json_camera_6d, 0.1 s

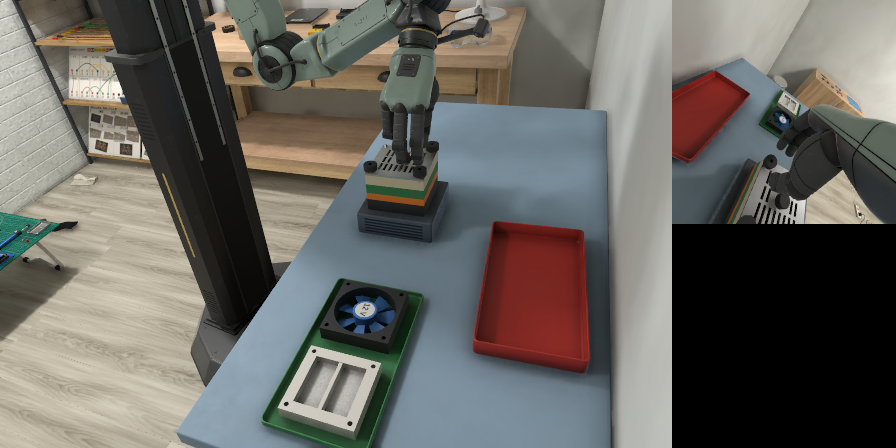R 144 -135 887, 12 79 61, -42 59 -69, 39, tips 19 27 148, 30 85 150, 8 85 150, -13 48 79. Camera 623, -12 -79 -60
{"arm": {"position": [0.144, -0.135, 0.887], "rotation": [0.900, 0.176, -0.400, -0.421, 0.590, -0.688], "gripper": 0.039, "thumb": [0.019, 0.027, 0.148], "index": [0.030, 0.085, 0.150], "middle": [0.008, 0.085, 0.150], "ring": [-0.013, 0.048, 0.079]}}

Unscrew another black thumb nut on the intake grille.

{"arm": {"position": [0.143, -0.132, 0.884], "rotation": [0.888, 0.189, -0.419, -0.445, 0.579, -0.683], "gripper": 0.039, "thumb": [0.019, 0.027, 0.148], "index": [0.030, 0.084, 0.150], "middle": [0.008, 0.086, 0.150], "ring": [-0.013, 0.048, 0.080]}}
